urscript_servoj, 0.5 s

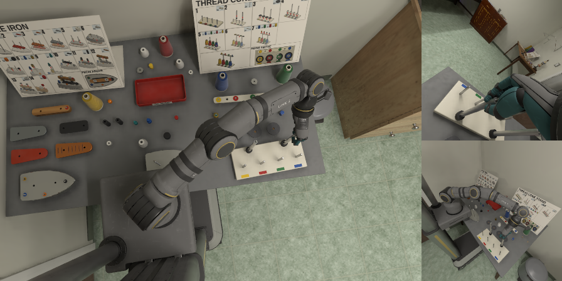R joints 52 67 -26 38 -8 97 121, 221 -493 171, 0 -1 -100, -99 15 0, 3, tips 8 32 103, 18 44 104, 3 50 105. Torso joints 596. Base. Camera 60 -174 1095, 19 -3 -98, -15 -99 0
servoj([0.9147, 1.1644, -0.4573, 0.6692, -0.1336, 1.6991, 2.1147])
rq_move(245)
set_thumb([0.008, 0.032, 0.103])
set_index([0.018, 0.044, 0.104])
set_middle([0.003, 0.050, 0.105])
set_torso([0.596])
set_base([0.000, 0.000, 0.0000])

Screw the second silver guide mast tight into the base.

servoj([0.9204, 1.1748, -0.4570, 0.6512, -0.1269, 1.7186, 2.1240])
rq_move(255)
set_thumb([0.015, 0.047, 0.099])
set_index([0.017, 0.038, 0.101])
set_middle([0.004, 0.044, 0.103])
set_base([0.000, 0.000, 0.0001])
